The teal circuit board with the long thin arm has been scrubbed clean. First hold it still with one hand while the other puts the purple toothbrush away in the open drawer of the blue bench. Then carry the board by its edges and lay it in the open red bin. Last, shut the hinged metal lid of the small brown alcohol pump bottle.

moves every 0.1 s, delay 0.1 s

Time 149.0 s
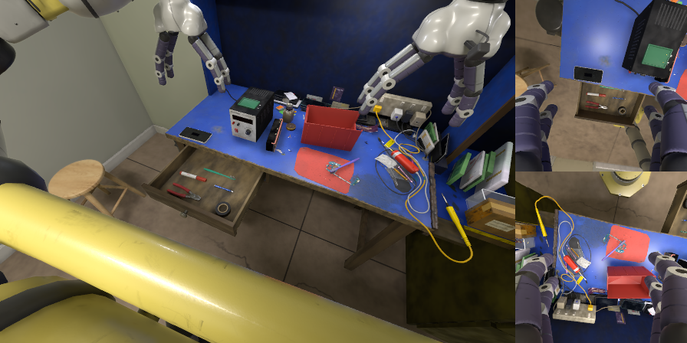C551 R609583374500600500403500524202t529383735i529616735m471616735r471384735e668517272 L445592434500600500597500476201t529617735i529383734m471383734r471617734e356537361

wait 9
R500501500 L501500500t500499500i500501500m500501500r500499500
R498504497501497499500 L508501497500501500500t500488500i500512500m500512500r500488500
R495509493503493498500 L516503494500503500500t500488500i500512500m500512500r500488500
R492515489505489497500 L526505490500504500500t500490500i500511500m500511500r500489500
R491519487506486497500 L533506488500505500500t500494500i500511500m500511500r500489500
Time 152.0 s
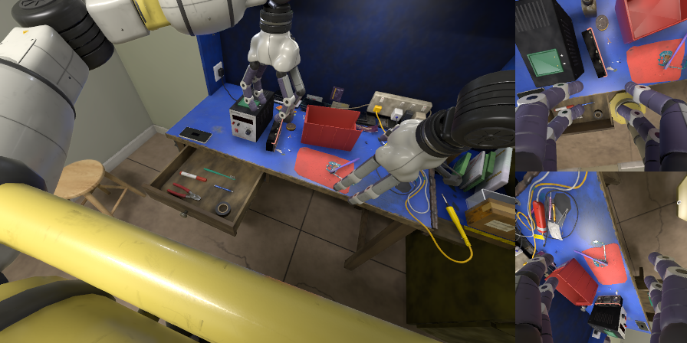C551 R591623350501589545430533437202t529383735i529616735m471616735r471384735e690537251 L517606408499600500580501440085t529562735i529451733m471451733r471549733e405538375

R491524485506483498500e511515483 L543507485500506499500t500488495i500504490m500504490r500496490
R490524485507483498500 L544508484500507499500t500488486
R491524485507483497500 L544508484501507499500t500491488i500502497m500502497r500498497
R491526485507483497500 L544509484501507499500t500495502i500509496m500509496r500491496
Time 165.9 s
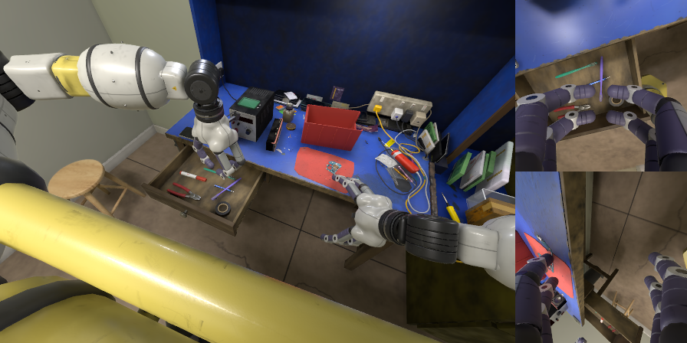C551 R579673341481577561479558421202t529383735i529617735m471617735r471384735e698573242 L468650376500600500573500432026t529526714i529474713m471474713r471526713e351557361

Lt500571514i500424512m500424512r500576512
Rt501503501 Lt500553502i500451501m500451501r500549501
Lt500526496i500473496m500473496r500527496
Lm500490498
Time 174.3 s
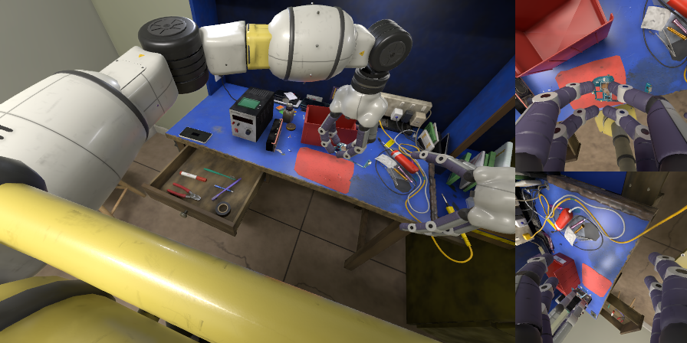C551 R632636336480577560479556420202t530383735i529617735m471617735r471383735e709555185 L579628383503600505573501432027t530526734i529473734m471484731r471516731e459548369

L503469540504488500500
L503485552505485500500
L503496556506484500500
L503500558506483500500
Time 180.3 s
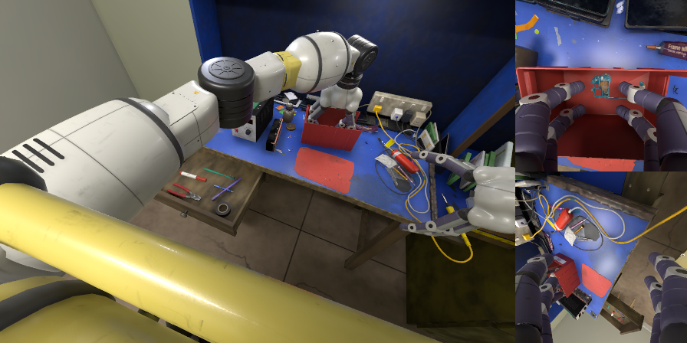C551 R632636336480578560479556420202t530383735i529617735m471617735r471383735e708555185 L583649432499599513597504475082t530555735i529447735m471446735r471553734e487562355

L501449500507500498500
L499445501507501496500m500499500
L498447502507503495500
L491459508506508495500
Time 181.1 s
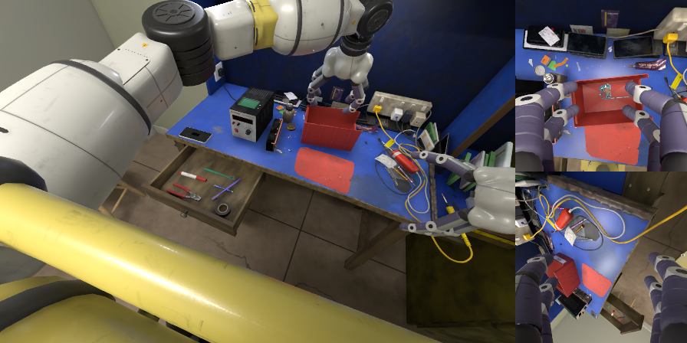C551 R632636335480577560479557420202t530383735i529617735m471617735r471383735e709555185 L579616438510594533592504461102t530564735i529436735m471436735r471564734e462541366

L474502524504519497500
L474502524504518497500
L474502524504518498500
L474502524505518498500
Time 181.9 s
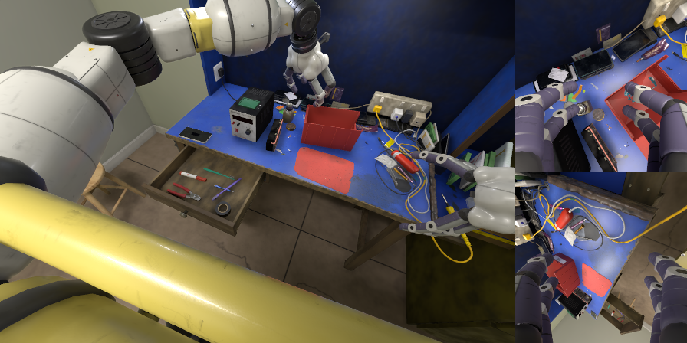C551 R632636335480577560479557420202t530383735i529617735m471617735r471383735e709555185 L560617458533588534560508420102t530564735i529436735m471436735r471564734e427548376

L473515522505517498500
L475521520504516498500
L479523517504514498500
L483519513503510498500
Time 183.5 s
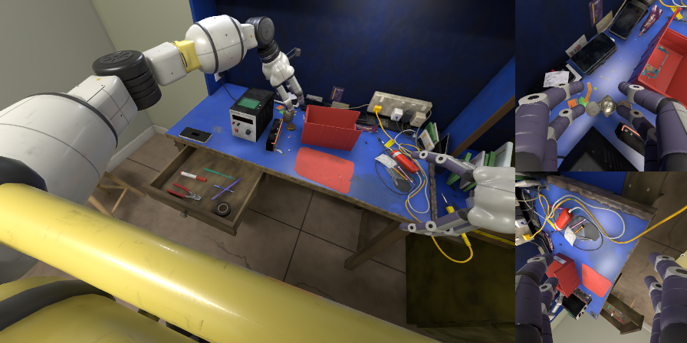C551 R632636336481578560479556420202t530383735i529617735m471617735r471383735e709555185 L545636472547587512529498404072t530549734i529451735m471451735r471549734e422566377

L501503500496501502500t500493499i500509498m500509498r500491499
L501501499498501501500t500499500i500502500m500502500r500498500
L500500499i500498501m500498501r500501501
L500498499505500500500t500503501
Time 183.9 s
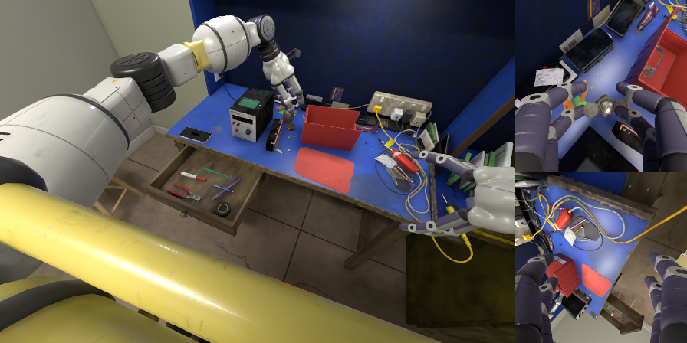C551 R632636336481578560479556420202t530383735i529617735m471617735r471383735e708555185 L545637471547588504527490404061t530544734i529457733m471457733r471544733e431567377

L500495498511500500500
Re500501500 L499493495515500499500e452492503
L499493493517500498500
L499492492518501497500
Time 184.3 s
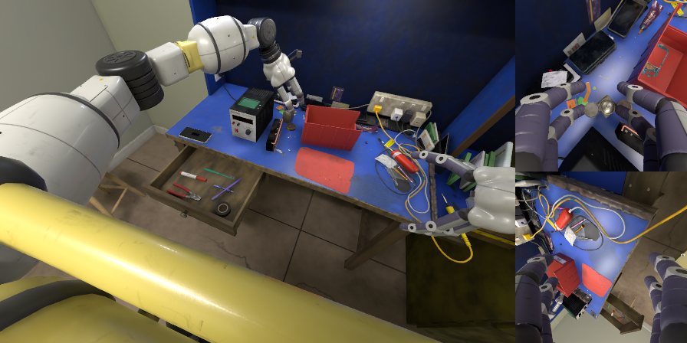C551 R632636335480577560479556420202t530383735i529617735m471617735r471383735e709555185 L545636471546587516528503404067t530547735i529454735m471453735r471546734e420565378

L500492491518502497500
L500494492516503498500
L500496493512503498500
L500498496506503498500
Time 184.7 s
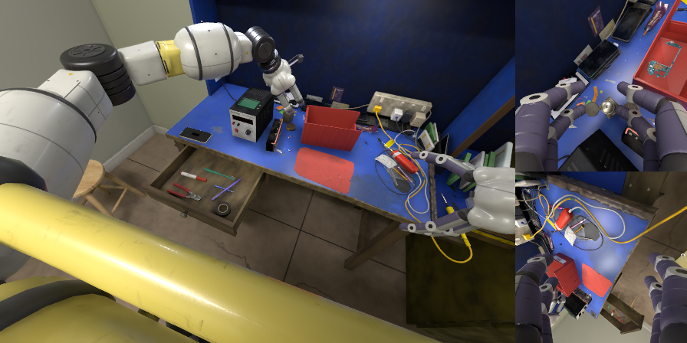C551 R632636336480577560479557420202t530383735i529617735m471617735r471383735e709555185 L545633469548580535527525407067t530547735i529454735m471453735r471546734e403562377

L500499498502502499500
hold
L500500500
hold
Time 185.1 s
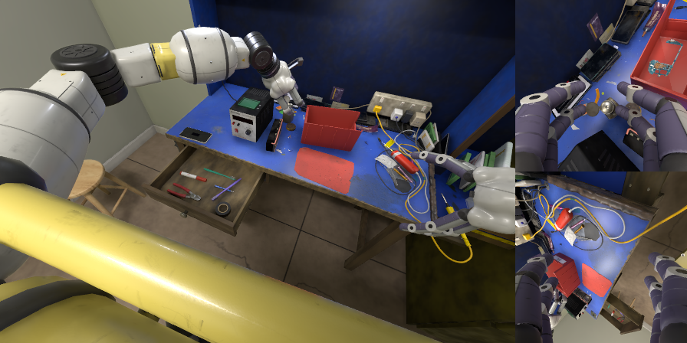C551 R632636335480578560479556420202t530383735i529617735m471617735r471383735e709555185 L545632468550576541525533409067t530547735i529454735m471453735r471546734e400562377

L500500500501500500500t500494500i500506500m500506500r500495500
L501500495506503499500t500488500i500512500m500512500r500488500
L502500490512506499500t500488500i500512500m500512500
L501500488513506500500t500488500i500512500m500512500r500488500
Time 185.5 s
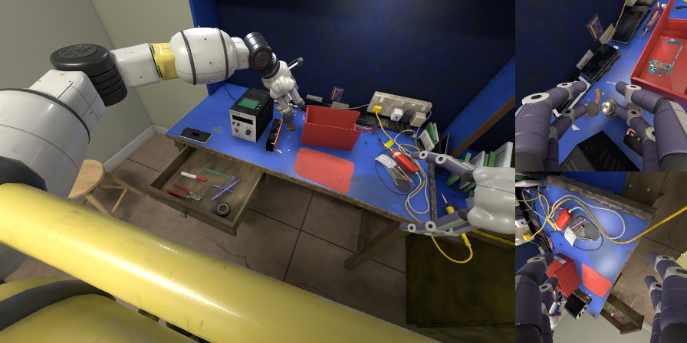C551 R632636335480578560479556420202t530383735i529617735m471617735r471383735e709555185 L545632468551576542525533409061t530543735i529457735m471456735r471544734e398562377

L503499490511505501500t500488500i500512500m500512500r500488500
L503500492509505501500t500488500i500512500m500512500r500488500
L502501493508505501500t500495500i500505500m500506500r500490500
L501502493508505502500t500497500i500505500m500506500r500495500
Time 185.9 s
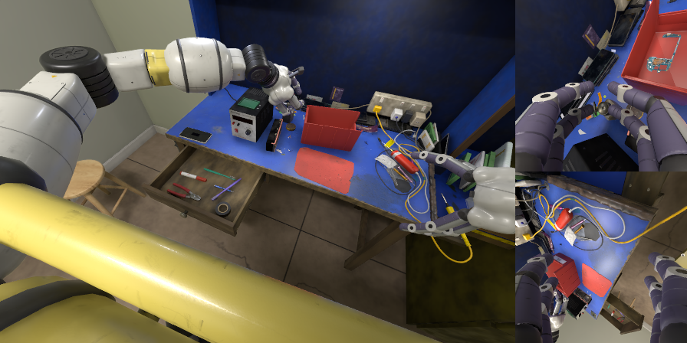C551 R632636336480577560479556420202t530383735i529617735m471617735r471383735e708555185 L547632464554567550517550415024t530524735i529474735m471473735r471527735e393563376

L501501494508505502500t500498499i500503499m500503499r500498499
L502502493506505502500t500495498i500507497m500507497r500495497
L501503494505505503500t500492497i500511496m500511496r500490496
L502503495504505503500t500500501i500501500m500501500r500499500
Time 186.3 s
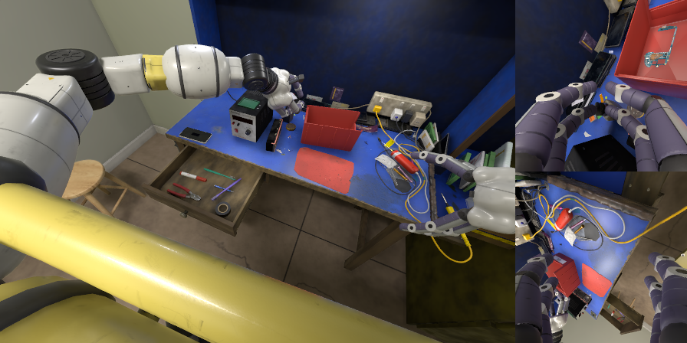C551 R632636336480578560479556420202t530383735i529617735m471617735r471383735e709555185 L547632461556563554509560420014t530520734i529480733m471480734r471521733e390564375

L502503496504506503500t500499500i500502500m500503500r500497500
L501503497500506502500t500505502i500494503m500494503r500505503e500492501
L500503498497505502500
Lt500503501
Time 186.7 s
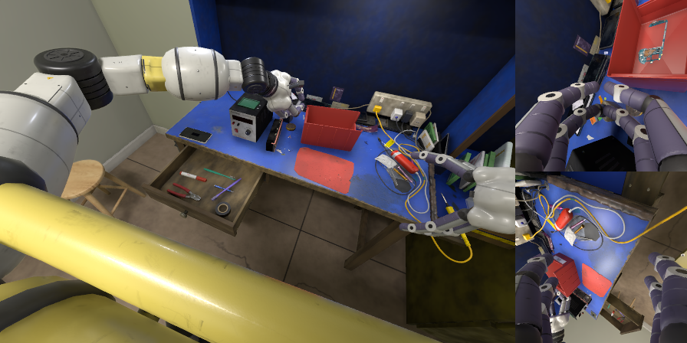C551 R632636335480578560479556420202t530383735i529617735m471617735r471383735e709555185 L548633459558563552501564423009t530518733i529483733m471483733r471517733e390563375

hold
hold
hold
L501501500
L500503500
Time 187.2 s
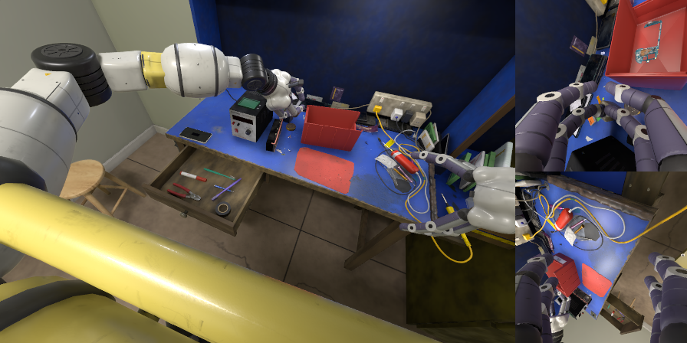C551 R632636336480578560479556420202t530383735i529617735m471617735r471383735e709555185 L548634459558565549498562421015t530521734i529480735m471480735r471520735e390561375

L500504500
L500504500
L500500500
hold
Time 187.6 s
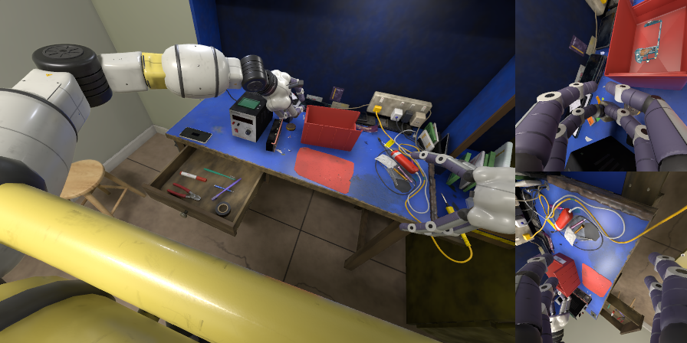C551 R632636336480578560479556420202t530383735i529617735m471617735r471383735e709555185 L548634459558564550498562422015t530521734i529480735m471479735r471520735e390562376

hold
hold
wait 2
L498491496t500507500i500492500m500493500r500507500
L496482492t500519500i500481500m500480499r500519500
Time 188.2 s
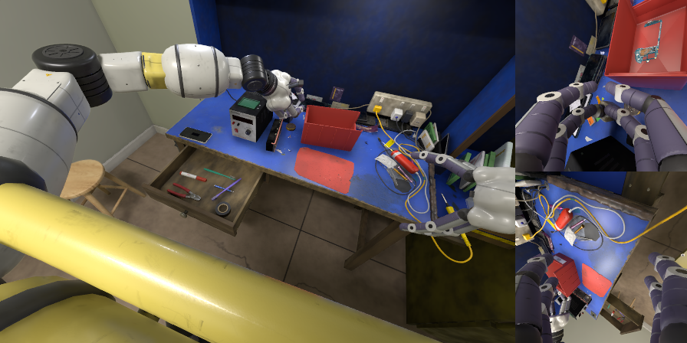C551 R632636336480578560479556420202t530383735i529617735m471617735r471383735e709555185 L548634459558565550498562421015t530521734i529480735m471479735r471520735e390562375

L494472487497500499500t500520500i500479500m500480500r500521500
L492468483494500498500m500486500r500515500
L489460480490500496500
L487456477487501494500i500498500
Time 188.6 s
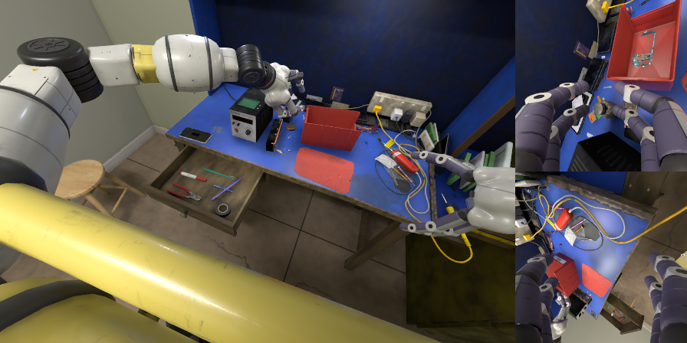C551 R632636335480577560479556420202t530383735i529617735m471617735r471383735e709555185 L546624454559565548500559419056t530542734i529459735m471459735r471541735e385557374

L487454477486501494500
L489462479487501495500e481487493
L492471484490501496500e487491495
L494480490493501497500e490494496
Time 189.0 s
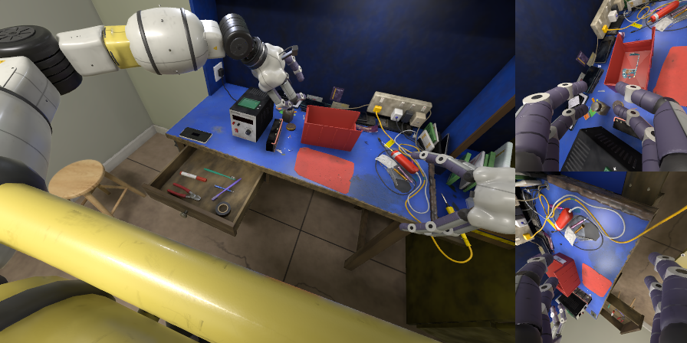C551 R632636335480577560479557420202t530383735i529617735m471617735r471383735e709555185 L541607444564567536504544411059t530543734i529457735m471458735r471543735e377551371

L497490495496501498500
hold
L501500500499500500500
hold
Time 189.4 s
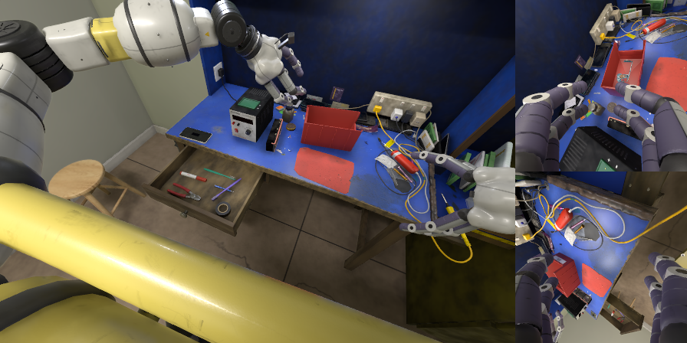C551 R632636335480578560479556420202t530383735i529617735m471617735r471383735e709555185 L539602441567568532504539408059t530543734i529457735m471458735r471543735e374550370

L500500500
hold
hold
hold
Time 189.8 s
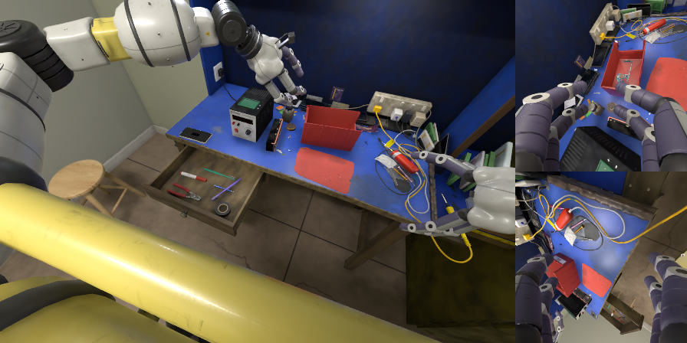C551 R632636336480578560479556420202t530383735i529617735m471617735r471383735e709555185 L539602441566568531505538408059t530543734i529457735m471458735r471543735e374550370

hold
hold
hold
hold
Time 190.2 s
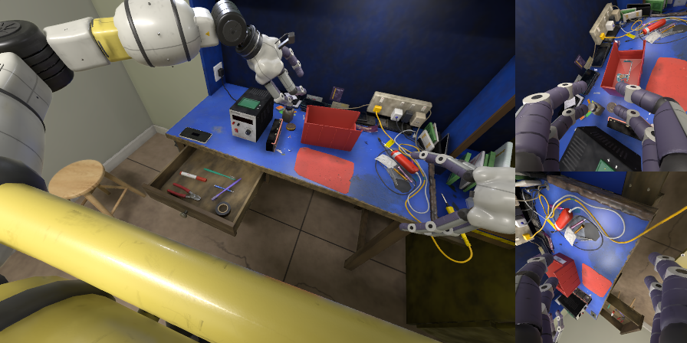C551 R632636336480578560479556420202t530383735i529617735m471617735r471383735e709555185 L539602441567568531505538408059t530543734i529457735m471458735r471543735e374550370

hold
hold
hold
hold
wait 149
done
